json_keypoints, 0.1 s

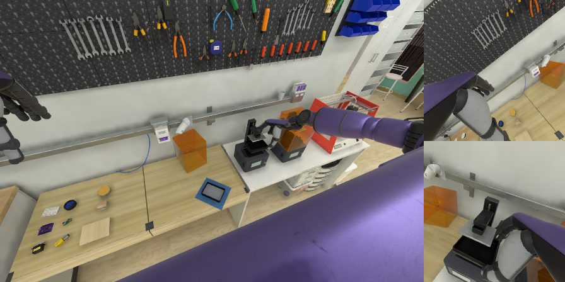R 773 -688 970, -1 35 -94, 100 0 -1, 96, tips 26 21 218, 42 143 219, 10 143 219, -18 75 98, -39 74 89. L 657 341 1466, 0 0 -100, -100 0 0, 168, tips 26 19 216, 37 -182 218, 7 -183 219, -22 -184 213, -49 -181 180. Camera 113 -30 1787, 67 -26 -69, -36 -93 0
{"right": {"points": [773.8, -729.1, 1082.9, 714.8, -687.7, 970.7, 830.8, -687.4, 969.8], "thumb": [26.4, 20.6, 217.5], "index": [41.6, 142.9, 219.3], "middle": [10.3, 142.7, 219.3], "ring": [-17.7, 74.8, 98.0], "little": [-38.6, 73.6, 89.1]}, "left": {"points": [657.4, 340.7, 1586.0, 563.4, 340.7, 1466.0, 751.4, 340.8, 1466.0], "thumb": [26.4, 18.5, 216.2], "index": [36.8, -182.5, 218.3], "middle": [7.0, -183.0, 219.2], "ring": [-21.9, -183.9, 212.8], "little": [-49.0, -180.8, 180.0]}}

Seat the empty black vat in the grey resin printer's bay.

{"right": {"points": [776.0, -727.0, 1078.4, 726.3, -680.5, 967.2, 827.7, -681.2, 967.9], "thumb": [27.3, 46.6, 214.6], "index": [40.3, 130.3, 218.4], "middle": [9.9, 128.7, 217.2], "ring": [-18.0, 75.3, 97.4], "little": [-37.8, 73.6, 89.2]}, "left": {"points": [657.5, 340.9, 1585.8, 563.5, 340.9, 1465.8, 751.5, 340.9, 1465.9]}}
